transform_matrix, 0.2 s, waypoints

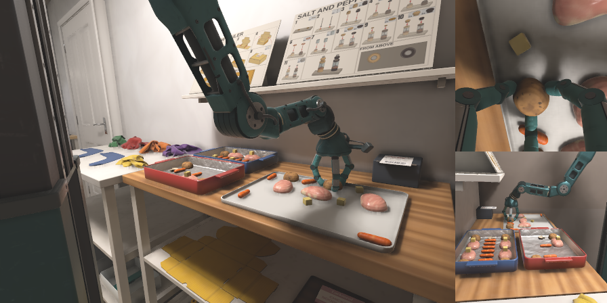R 578 74 20, 7 1 -100, -97 22 -6, 45, tips 0 -31 152, 25 15 152, -28 16 152. Base. Camera -15 -389 270, 45 87 -19, 88 -46 -5
matrix: -0.224 -0.972 0.067 0.578 -0.974 0.224 0.005 0.074 -0.020 -0.065 -0.998 0.020; gripper: 0.045; thumb: 0.000 -0.031 0.152; index: 0.025 0.015 0.152; middle: -0.028 0.016 0.152
base: 0.000 0.000 0.000

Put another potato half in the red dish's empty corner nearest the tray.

matrix: -0.224 -0.972 0.068 0.577 -0.974 0.225 0.009 0.075 -0.024 -0.064 -0.998 0.024; gripper: 0.030; thumb: 0.000 -0.025 0.151; index: 0.017 0.010 0.149; middle: -0.020 0.012 0.149
